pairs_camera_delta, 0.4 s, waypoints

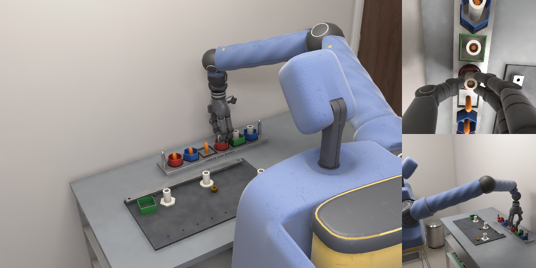R 82 7 1877, 7 88 48, 48 39 -78, 16, tips 0 -19 176, 15 19 178, -15 20 178. Base. Camera 1822, -6 -86 -50

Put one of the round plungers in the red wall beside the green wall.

position x=+0 y=+1 z=+0 grip=+8 thumb thumb_x=+0 thumb_y=-5 thumb_z=+0 index index_x=+0 index_y=+5 index_z=+0 middle middle_x=+0 middle_y=+5 middle_z=+0
